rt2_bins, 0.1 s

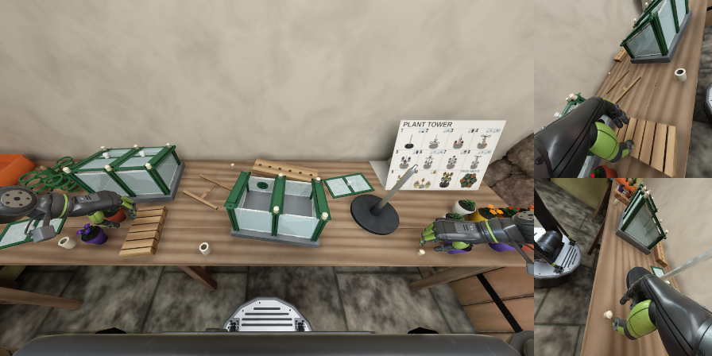R 316 -539 60, 1 1 -100, 39 92 1, 15, tips 15 26 125, 15 68 126, 6 44 74, -10 40 66, -21 39 59. L 368 450 142, 0 0 -100, -76 65 0, 29, tips 15 -25 124, 24 -69 126, 6 -69 125, -10 -40 66, -21 -39 60. Base. Head 0 49. Camera 99 0 648, 66 0 -75, 0 -100 0

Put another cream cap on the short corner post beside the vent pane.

0 128 128 124 128 130 128 214 128 128 128 128 128 128 128 128 128 128 128 128 128 128 128 128 128 128 128 128 128 179 128 128 128 128 128 128 128 128 128 128 128 128 128 128 128 128 128 128 128 128
